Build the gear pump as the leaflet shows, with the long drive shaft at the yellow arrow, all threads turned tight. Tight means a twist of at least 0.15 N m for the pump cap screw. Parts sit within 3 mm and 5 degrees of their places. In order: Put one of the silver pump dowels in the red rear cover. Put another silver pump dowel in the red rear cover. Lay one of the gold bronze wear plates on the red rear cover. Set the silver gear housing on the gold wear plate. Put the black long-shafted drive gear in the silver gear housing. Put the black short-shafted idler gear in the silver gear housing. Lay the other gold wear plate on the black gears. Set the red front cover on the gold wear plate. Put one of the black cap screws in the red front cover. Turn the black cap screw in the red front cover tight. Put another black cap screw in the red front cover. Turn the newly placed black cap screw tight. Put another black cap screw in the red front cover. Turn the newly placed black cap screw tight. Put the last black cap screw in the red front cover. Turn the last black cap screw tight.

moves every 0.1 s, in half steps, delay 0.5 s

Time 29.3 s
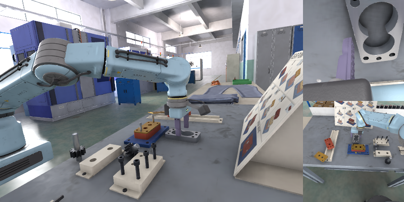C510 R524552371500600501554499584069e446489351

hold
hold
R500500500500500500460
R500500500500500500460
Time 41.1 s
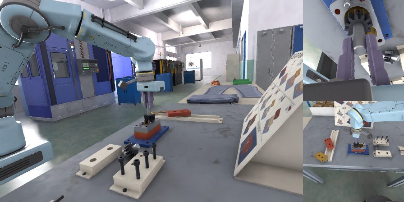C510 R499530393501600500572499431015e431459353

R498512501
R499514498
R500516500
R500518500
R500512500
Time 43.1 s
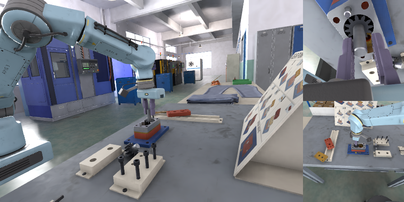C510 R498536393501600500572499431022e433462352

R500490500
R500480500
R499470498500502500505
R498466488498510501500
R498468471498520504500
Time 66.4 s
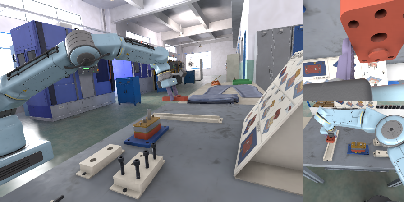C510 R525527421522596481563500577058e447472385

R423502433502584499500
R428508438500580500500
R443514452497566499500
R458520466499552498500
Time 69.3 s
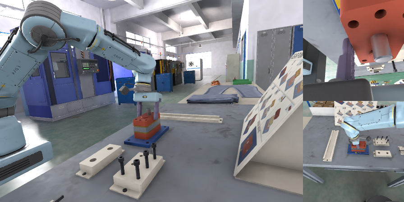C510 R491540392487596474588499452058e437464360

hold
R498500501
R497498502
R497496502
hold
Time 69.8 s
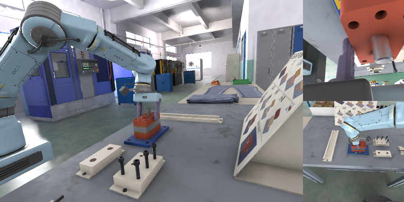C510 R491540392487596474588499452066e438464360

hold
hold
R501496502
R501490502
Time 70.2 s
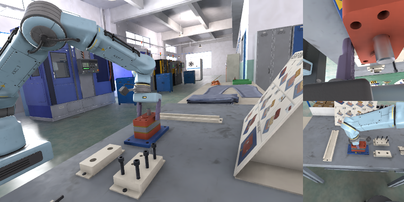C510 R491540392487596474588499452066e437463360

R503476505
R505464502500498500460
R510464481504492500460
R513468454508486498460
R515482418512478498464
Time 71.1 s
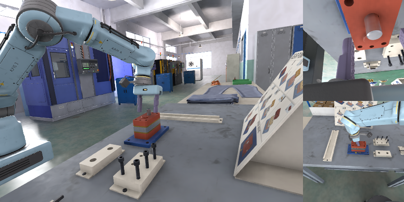C510 R493532388489597476590500457042e434460358

R517512376518468495500
R512522396516472496500
R509528426512478498500
R506526458506488499500
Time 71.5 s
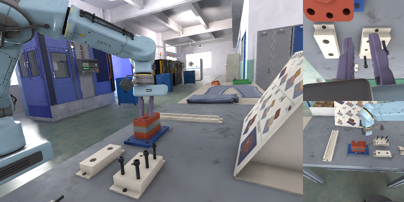C510 R496532362496599487598501479019e426462340

R502520483502496499500
R501510497500498500500
hold
hold
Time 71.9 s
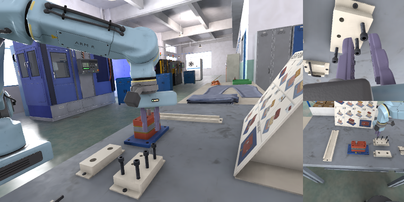C510 R499536340500600499600500500019e421470327

hold
R500504500
R500510500
R500516500
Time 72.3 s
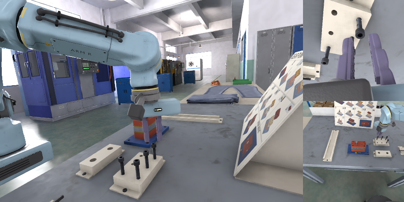C510 R499538337501600500600499502019e421472326

R500518500
R500514500
R501508502
R503504501
R504502500
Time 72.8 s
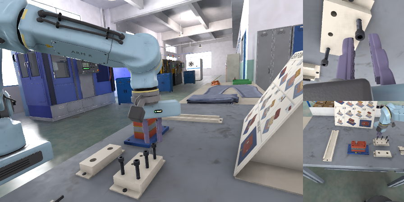C510 R499540337501600499600499502019e421473326

hold
hold
R500498500500500500481
hold
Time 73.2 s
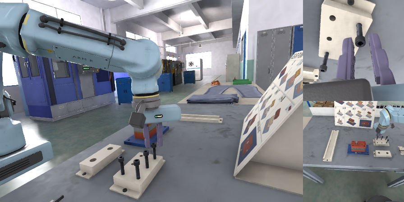C510 R500543337501600499600499502019e422474325

hold
hold
hold
hold
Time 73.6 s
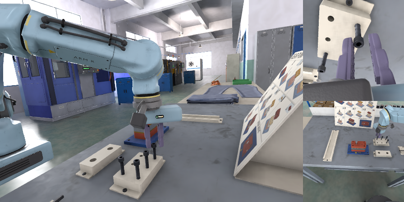C510 R500543337501600499600499502018e422474325

R500496500
R500490500
R501476502
R500460504500496500500
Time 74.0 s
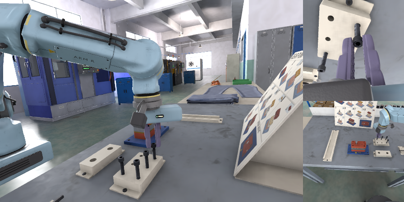C510 R500542337501600499600499502011e422474325

R498440517500480500500
R496428534502464499500
R493434561502444499500
R490446584500424500500
R488464608500414500500
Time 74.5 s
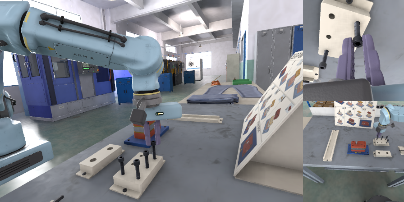C510 R500539338501600499600499503011e422472327

R487480615502414499500
R488496601502426499500
R491504577502444499500
R496510546502468499500
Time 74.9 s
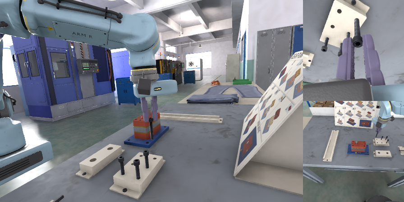C510 R499525348501600500593499536011e420463332

R497510520500486500500
R498506505
hold
hold
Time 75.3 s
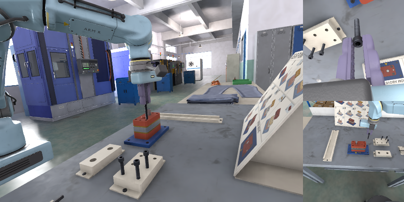C510 R496521372502600501553498585011e423461338

hold
R502502499
R502504499
R502508499
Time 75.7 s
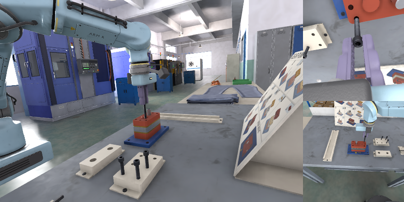C510 R496523375502600501548498588011e424462338

R500512500498500501500
R500518500
R500524500
R500528500
R500528500
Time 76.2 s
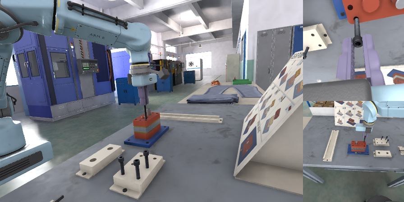C510 R496524375502600501548498588011e424462338

R500526500
R500526500
R500522500
R500518500
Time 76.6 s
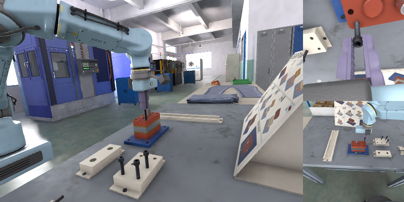C510 R496529375501600500548499588011e426464338

R500512500
R500506500
hold
hold
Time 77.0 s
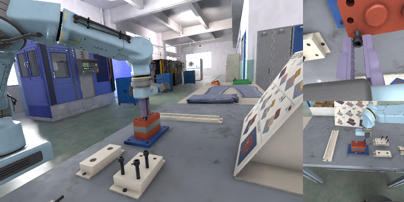C510 R496534375501600500548499588011e427467336

R500504500500526500500e502506496
R498504501498554501500
R498504504498576501500
R498504504500590500500e498486513
R498504504500594500500
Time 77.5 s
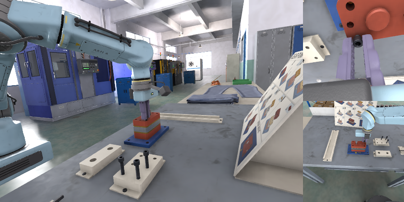C510 R496535375501600500548499588011e427468336

R500504504500598500500
R500504504500598500500
R502504503500598500500
R502504503500598500500
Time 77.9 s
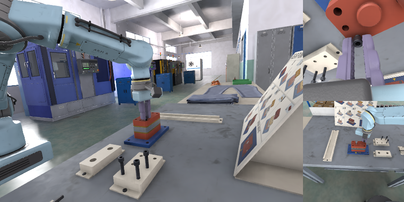C510 R496535375501600500585499552011e427466337

R502504503500598500500
R504504502500598500500
R504504502500598500500
R505504502500602500500
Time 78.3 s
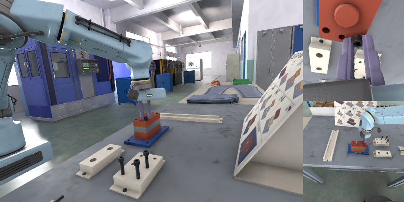C510 R495535376501600500596499473011e427464339

R504504500500604500500
R506504499500602500500
R506504499501602502500
R505504497501604502500
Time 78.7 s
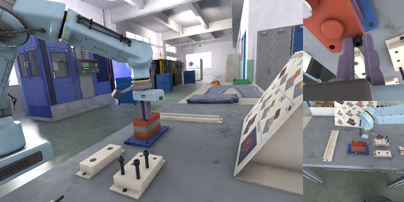C510 R496536377501600500560499420011e427462342

R504504495500602500500
R504504495500604500500
R503504494500602500500
R502504495501602502500
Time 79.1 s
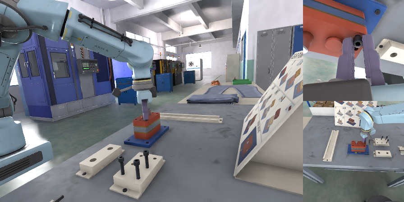C510 R497536377501600500488500401011e427461345

R501504493501604502500
R501504493500604500500
R499504494498606501500
R499504494500606500500
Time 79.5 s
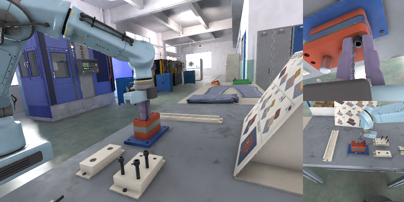C510 R498536377501600500423501437011e427458348

R496504493500608500500
R497504495501608502500e498484524
R495504496501608502500
R495504496500598500500e497492511
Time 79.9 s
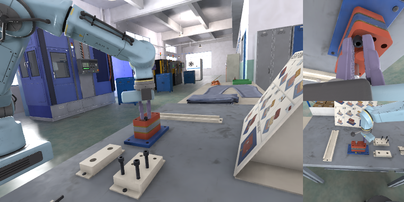C510 R498536376501600500400501509011e427456351

R496504498500580500500e498502492
R497504499500552500500
R497504499500524500500
hold
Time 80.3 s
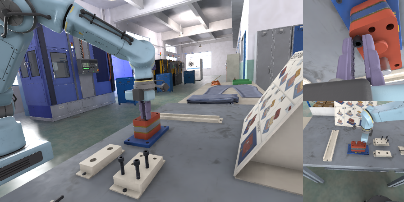C510 R498536375501600500438500578011e427452356

hold
R500504500500500500510
R500504500500500500505
hold
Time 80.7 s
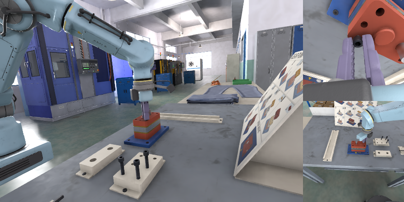C510 R497536375501600500474500597011e426452355

R498502501
R498502501500496500500
R502496499498474501500e502508487
R503492498499446503500e504522466
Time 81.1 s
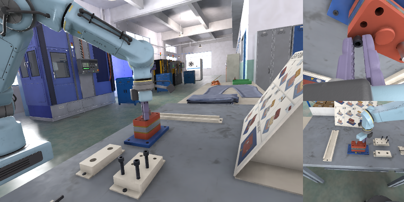C510 R497536375501600500475500597016e426452355

R505490502501420502500e506544441
R506492503502402499500e509562431
R506494503500398500500e507548452
R505496504500398500500
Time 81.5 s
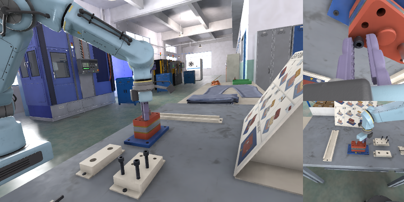C510 R497536375501600500467501594016e426453354

R502498508500400500500
R500500509500400500500
R499500507500400500500
R499500507500402500500
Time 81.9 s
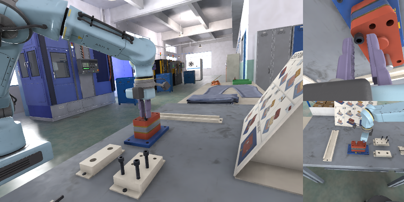C510 R498534375500600500415500552017e428463342

R497500506500402500500
R496502505500400500500
R496500505500400500500
R493500504500402500500
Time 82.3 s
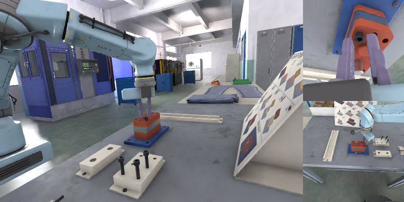C510 R499534376501600500402501479017e429465341

R493500504500402500500
R494500501500402500500
R494500501500402500500
R493500499500400500500
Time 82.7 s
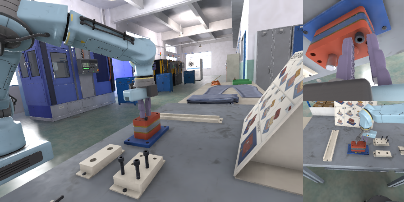C510 R498534378501600500451500413017e429466340

R494500497500400500500e498508488
R494500494500400500500
R494500494500400500500
R495500496500400500500
